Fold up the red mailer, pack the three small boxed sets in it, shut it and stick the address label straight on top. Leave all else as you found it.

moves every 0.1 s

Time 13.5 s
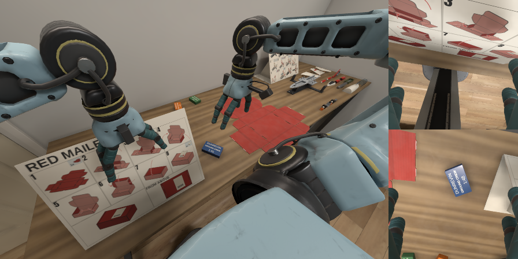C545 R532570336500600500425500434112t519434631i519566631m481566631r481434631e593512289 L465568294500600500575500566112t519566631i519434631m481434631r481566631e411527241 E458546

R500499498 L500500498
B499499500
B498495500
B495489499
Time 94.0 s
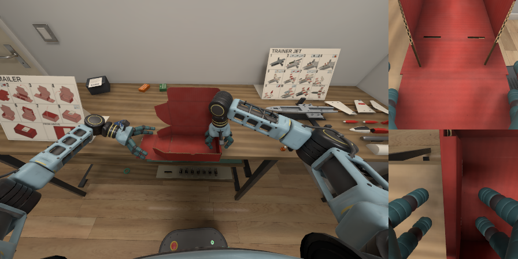C548 R528620336510600499401510503051t518467631i519534631m481533631r481467631e588574296 L447623339587550497497500400112t519568629i519429628m481430628r481570629e391583265 E496548

R498465502501500510500m500499500 Lt500490503i500511504m500511504r500489504
R489464504501500510500 Lt500493501i500512502m500510502r500490502
R476470506 Lt500495500i500506500
R462485508 Lt500496500i500505500m500507501r500495500
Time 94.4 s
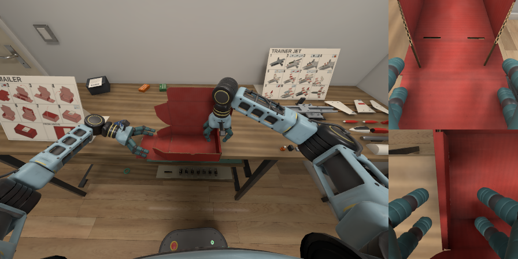C548 R523609338500600500400500503050t518467631i519533631m481533631r481467631e587571297 L447623339587550497497500400102t519559631i519441631m481438630r481560631e391583266 E496548

R455501509 Lt500496500i500504500m500503501r500495500
R463521506 Lt500498500i500502500r500497500
R475537503 Lt500491501i500515502m500517503r500485503
R486549501t500508499i500492499m500493499r500511499 Lt500479502i500533501m500535502r500467502
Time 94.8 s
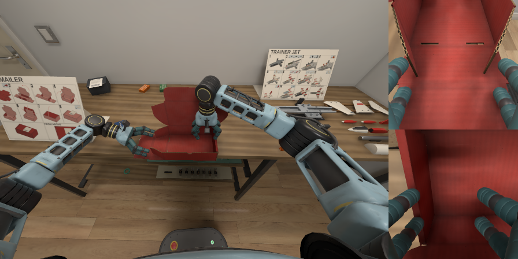C547 R512611342504600501400504503060t518456630i519533631m481533631r481456630e576571304 L447623340587550497497500400088t519552632i519448632m481447633r481552632e391584268 E496548

R501502503500500500500t500514500i500490499m500490499r500518499 Lt500470500i500545496m500547497r500455497
R501501505500500503500t501516501i500489499m500489499r500521500 Lt500475498i500538494m500540493r500461493
Rt500517501i500492499m500492499r500522500 Lt500486497i500522494m500525493r500476493
Rt500516500i500494499m500494499r500522499 Lt500496499i500508498m500511496r500491497
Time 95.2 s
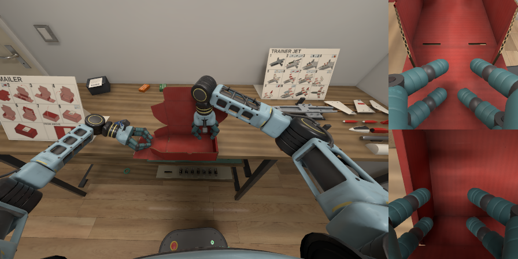C548 R512611342507600500400507503038t519469630i519523630m481523630r481468630e573570303 L447623340587549497497500400021t519525631i519488628m481485629r481513628e391583267 E496548

Rt500509499i500495499m500494499r500515498 Li500500501m500503499r500500501
Rt500498501i500508502m500508502r500497501 Lt500526501i500462504m500463504r500538504
Rt500492501i500513502m500513502r500489502 Lt500510500i500476503m500473503r500527503
Lt500518500i500470501m500459500r500541500
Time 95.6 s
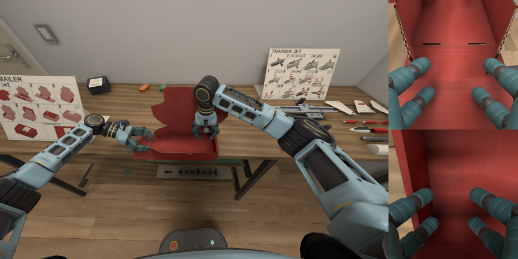C548 R513610341504600500400504503037t518472631i519525631m481525631r481475630e575570303 L447623340587549497497500400056t519540632i519468633m481471632r481530632e391583266 E496548

Rt500495500 Lt500515499i500477499m500459494r500540494
Li500481499m500461492r500536492
Lt500512499m500470492r500512498
Ri500501500 Lt500507499i500493499r500495502
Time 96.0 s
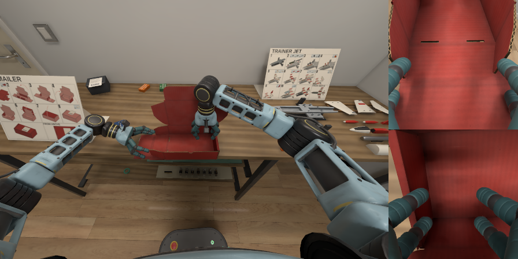C548 R513611341503600500400503503049t518467631i519532631m481532631r481467631e575570302 L447623339587550497497500400092t519555631i519447631m481428625r481566627e391583265 E496548

Lm500503501r500488504
Lt500499500i500498500m500516506
Li500500499m500518506r500493502
Li500501500m500514505r500494502
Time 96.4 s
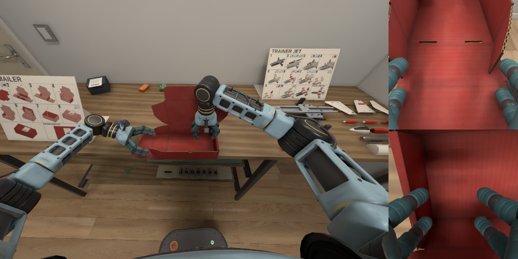C548 R513611341503600500400503503050t518467631i519533631m481532631r481467631e575570302 L447623339587550497497499400094t519556631i519445631m481438629r481557630e391583265 E496548

R495501500500499501500t500505500i500495500m500495500r500505500 L495497499500499500500
R486503502501498505500 L485491498500497501500m500507502r500495501
R482509503501497506500t500505500i500495500m500495500r500505500 L480488497500496501500i500499500m500506501r500498500
R485519502t500502500i500499500m500499500r500502500 L482490497m500502500r500501500
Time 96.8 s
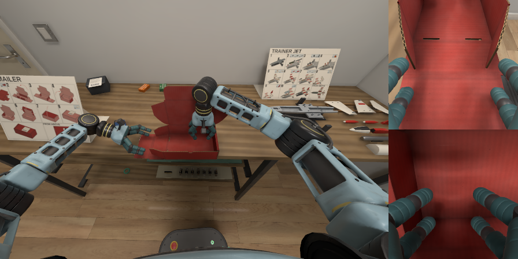C548 R508612342499600501400499500041t518472631i519528631m481528631r481471631e573571302 L443621339586550500500500400094t519555631i519445631m481446631r481553631e389582263 E496548

R492528500t500509499i500486497m500486497r500514497 L490494498
R498534500t500503500i500497500m500498500r500503500 Lm500499500
R500531499t500510498i500484496m500485496r500516496
R501523499t500498501i500504501m500504501r500496501
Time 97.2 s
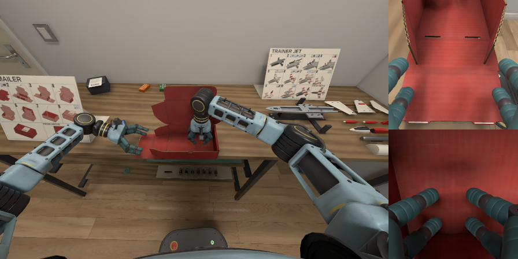C548 R507622343498600501400498500028t518477630i519521630m481521630r481479630e572575301 L441620339586550500500499400094t519555631i519445631m481445631r481554632e388581263 E496548

R501514498
R501509499t500495501
R501508499
R501508499
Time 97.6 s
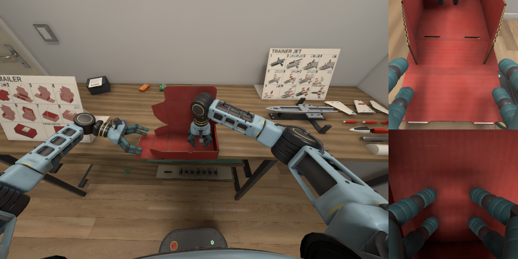C548 R507626343498600501400498500034t518475631i519525631m481525631r481475631e572577301 L441620339586550500500500400094t519555631i519445631m481445631r481554632e388581263 E496548

R501508499
R501508499
Rt500499501
hold
Rt500498501r500498500 L501500500
hold
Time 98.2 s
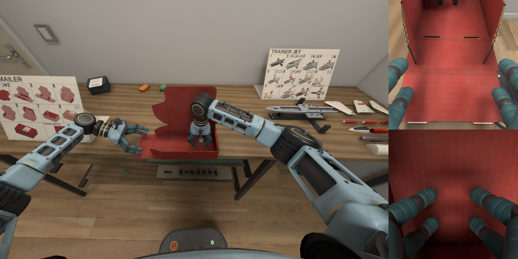C548 R507626343499600501400499500034t518475630i519525631m481525631r481476631e572577301 L441620339586550500500500400094t519555631i519445631m481445631r481554632e389581264 E496548

hold
Rr500498501
Rt500498502
Rr500497501 L502499501
hold
R501508499t500497502r500497501
hold
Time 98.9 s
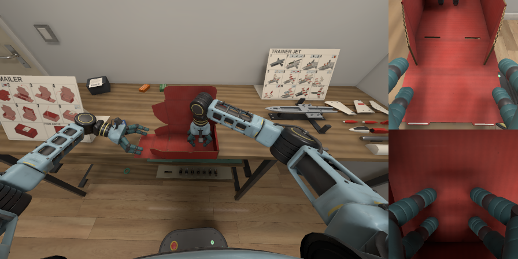C548 R507626343499600501400499500034t518475631i519525631m481525631r481475631e571577301 L441620340586550500500500400094t519555631i519445631m481445631r481554632e389581264 E496548

hold
L507503488500486501500
L514506478500474501500
L522505481500470500500
